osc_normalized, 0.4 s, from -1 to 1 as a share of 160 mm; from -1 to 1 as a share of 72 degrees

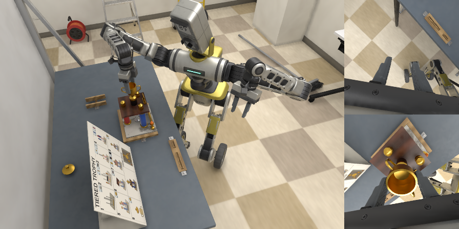R 340 -249 268, 0 0 -100, -98 -18 0, 57. L 333 288 293, 28 -9 -95, -29 -96 0, 42. Base. Camera 1137 366 1106, -61 -30 -73, -41 91 -4

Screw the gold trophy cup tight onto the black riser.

[-0.002, -0.002, -0.001, 0.000, 0.000, -0.322, 0.14, 0.000, 0.000, 0.000, 0.000, 0.000, 0.000, 0.24, 0.000, 0.000, 0.000]
